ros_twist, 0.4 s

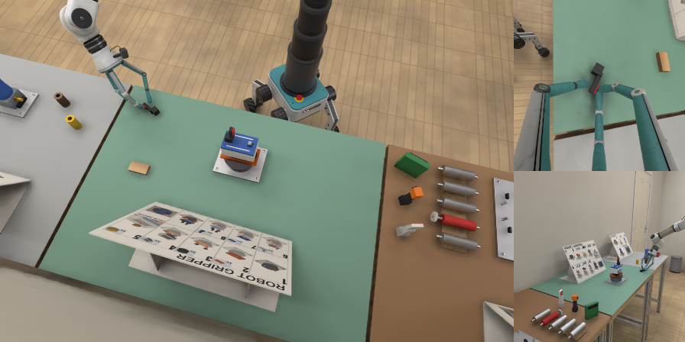R 105 -765 21, 54 16 -83, 29 -96 0, 16, tips 0 -31 199, 5 2 198, -5 2 198. Base. Camera 809 -721 875, -33 20 -92, 47 88 2

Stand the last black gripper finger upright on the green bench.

twist: {linear: {x: 0.002, y: -0.002, z: -0.023}, angular: {x: 0.00, y: 0.00, z: 0.00}}
gripper: {position: 0.012}
thumb: {thumb_x: 0.000, thumb_y: 0.000, thumb_z: 0.000}
index: {index_x: 0.000, index_y: 0.000, index_z: 0.000}
middle: {middle_x: 0.000, middle_y: 0.000, middle_z: 0.000}
cmd_vel: {linear: {x: 0.000, y: 0.000}, angular: {z: 0.000}}
